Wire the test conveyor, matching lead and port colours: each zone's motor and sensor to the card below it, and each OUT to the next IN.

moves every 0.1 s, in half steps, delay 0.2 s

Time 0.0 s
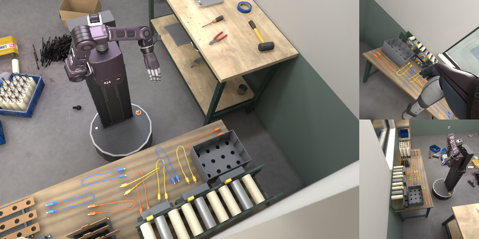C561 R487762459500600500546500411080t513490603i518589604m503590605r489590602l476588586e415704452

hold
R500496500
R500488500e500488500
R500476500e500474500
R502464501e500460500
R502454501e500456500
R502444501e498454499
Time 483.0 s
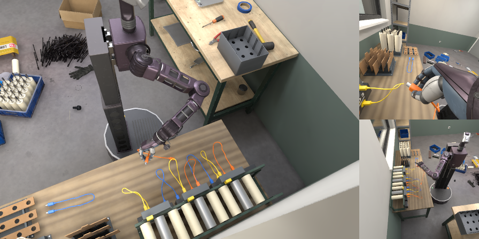C561 R480804356499589454400500502010t512528604i520552604m504549605r491536547l482535543e540769433

R540596507492448498500
R543596476494454498500
R538602443496464499500e442566490
R529602417498474499500e445546449
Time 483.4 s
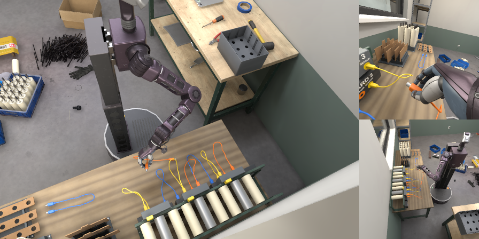C561 R483822356513587453404500473010t512528604i520552604m504549605r491536547l482535543e533783442

R522594406498484499500e451530425
R520584408501488498500e450518414
R518572411501488498500e451508411
R520554420e452500415
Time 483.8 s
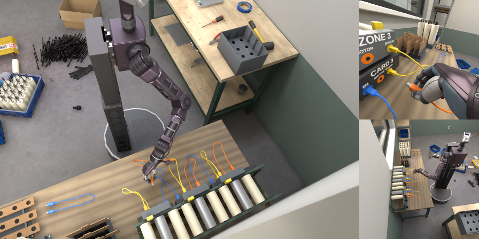C561 R490845338522587455411499454010t512528604i520552604m504549605r491536547l482535543e519795430

R521534429498494499500e452500428
R520516445e460496443
R514508463
R508502482
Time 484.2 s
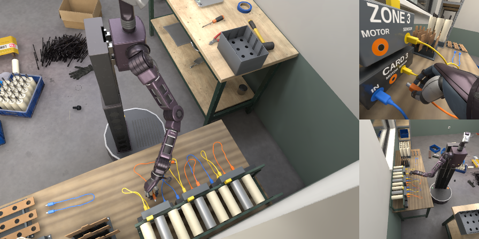C561 R493855324525587457413500450010t512528604i520552604m504549605r491536547l482535543e512795419

Rt501513496i499494498m501492496
hold
hold
R500498500
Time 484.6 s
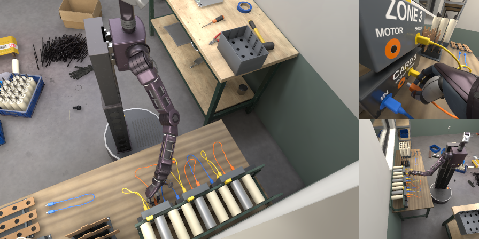C561 R495857319525586457414500449010t512527604i520552604m505549605r491536547l482535543e508794413

R504498493505490504500
R506496487511482506500
R507496485509486505500
R506498489504494501500
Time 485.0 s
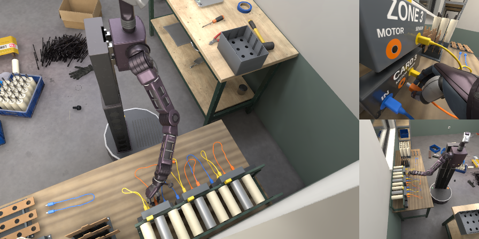C561 R496857318526587458415500448011t512527604i520552604m505549605r491536547l482535543e508794412

R504498493
R503498497
hold
hold
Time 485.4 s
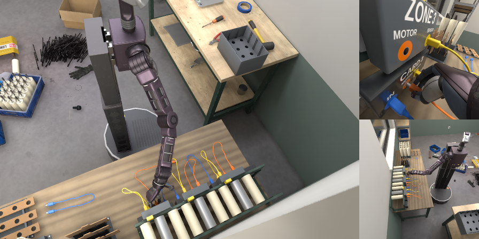C561 R497857315527589464418501442011t512527604i520552604m505549605r491536547l482535543e506793409

R500498500t503514495
hold
Rt503515495
R503498499t504523491i498491497m499488494
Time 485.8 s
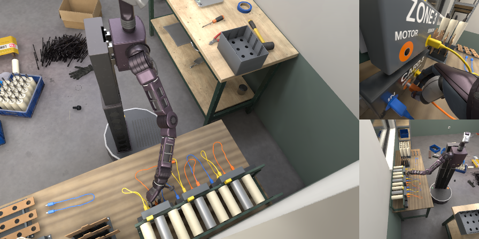C561 R497857315527589464418501442011t512527604i520551604m505549605r491536547l482535543e505792408

R508498496t504527489i498489496m499486493
R511500493
R512500489500500500500
R513500487t505526488
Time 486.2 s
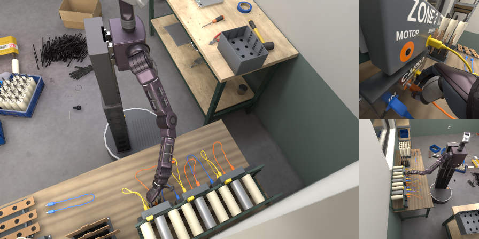C561 R497857315526589464418501442010t512527604i520551604m505549605r491536547l482535543e505792408

R513498487
R514498488
R515500486t505527487m499487493
hold
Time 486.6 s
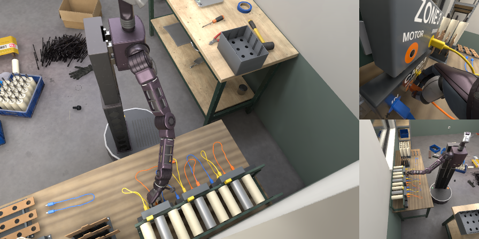C561 R498857313526590464418501443010t511528604i520551604m505549605r491536547l482535543e503791405

R513500494
hold
hold
R508500501t504520492i499491497m501490495
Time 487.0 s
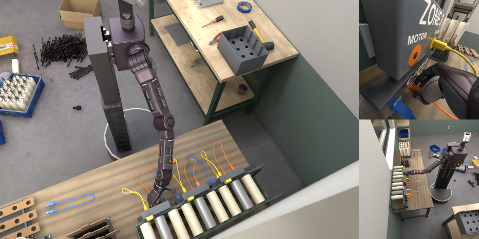C561 R499857312526590464418501443009t511528604i519551604m503549605r491536547l482535543e502791403

R506500506t501507498i500497499m501496499
R504502508t500499500i500501500m500501500
R504498506t500496500i500502500m499502500
R503488509t500496500i500502500m499503500
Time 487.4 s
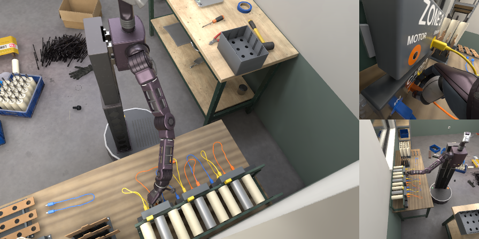C561 R499857313526590464418501442011t511528604i519553605m504551605r491536547l482535543e503791405

R498476512
R493462521m500500499
R486452531i500498500
R476446547t501498500m500501500r500500501l500500501
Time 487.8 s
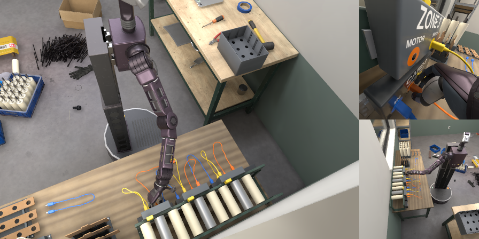C561 R499855314526589464418501442018t510525604i519556605m503554606r491536547l482535543e506791407

R471444558i500499500m501502500r500499504l500500503e545502555
R469444563t501499501i501501501m502502501r500499503l500499503
R469444563r500499505l501498505
R471450556t501500500i501502500r500499504l501498503
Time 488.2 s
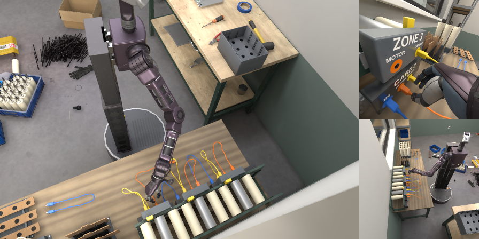C561 R494843324527589464418501442019t511523604i519554605m503555605r491535550l481535545e517792420

R476458547t501500500i500501500r500499504l500499502
R482468536r500500502l500500501e512500523
R488476525l500500501
R493486515r500500501
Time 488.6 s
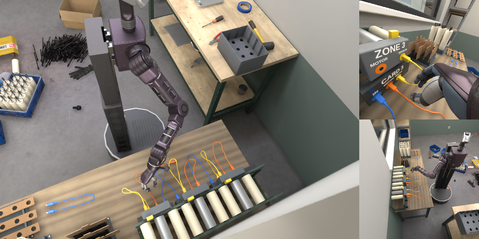C561 R489834334526589464418501442021t512523604i520556605m505556606r491534554l482533548e520793428

Rl501500501
hold
R499500502
hold
hold
